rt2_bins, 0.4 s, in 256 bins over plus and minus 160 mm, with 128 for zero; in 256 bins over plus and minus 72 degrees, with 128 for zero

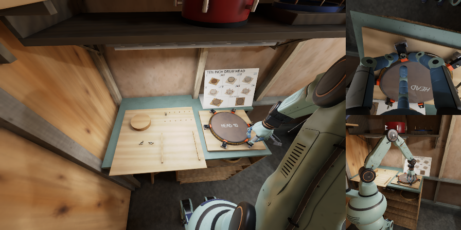R 339 -300 83, 0 1 -100, 34 94 1, 24, tips 0 -20 146, 17 10 147, -18 10 146. Base. Head -5 50. Camera 49 203 707, 64 -6 -77, -9 -100 0

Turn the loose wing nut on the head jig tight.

0 124 121 116 128 128 107 211 128 128 128 128 128 128 128 128 128 128 128 128 128 128
